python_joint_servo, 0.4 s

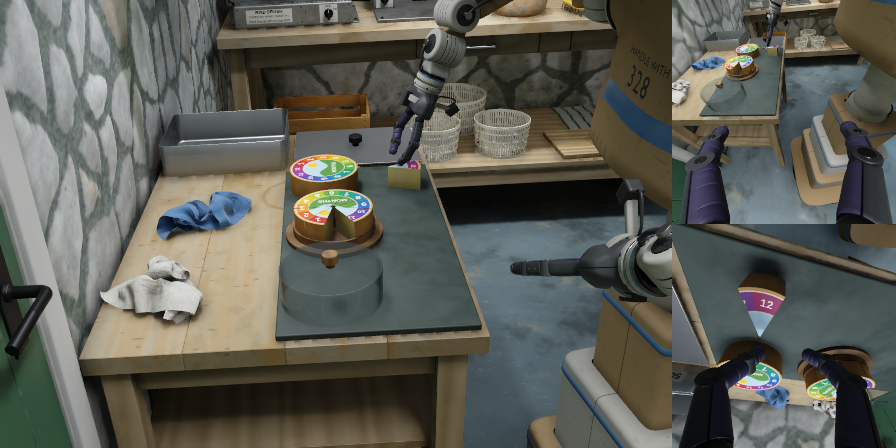R joints 78 100 -102 109 -42 -9 4, 307 -556 106, 41 0 -91, -2 100 0, 42, tips 0 -30 146, 0 29 147. L joints 40 62 -36 123 -63 26 140, 289 157 248, -7 -85 -51, -99 11 -4, 126, tips 0 75 146, 0 -74 147. Torso joints 556. Base. Camera 701 813 707, -16 -87 -47, -98 20 -4
right.servo_j([1.361, 1.742, -1.783, 1.910, -0.728, -0.152, 0.071])
right.gripper.move(0.042)
right.move_thumb(0.000, -0.030, 0.146)
right.move_index(0.000, 0.029, 0.147)
left.servo_j([0.691, 1.087, -0.621, 2.150, -1.093, 0.453, 2.445])
left.gripper.move(0.126)
left.move_thumb(0.000, 0.075, 0.146)
left.move_index(0.000, -0.074, 0.147)
torso.move(0.556)
base.move(0.000, 0.000, 0.000)

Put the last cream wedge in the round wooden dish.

right.servo_j([1.311, 1.877, -1.902, 1.941, -0.484, -0.183, 0.069])
left.servo_j([0.694, 1.084, -0.622, 2.146, -1.096, 0.453, 2.444])
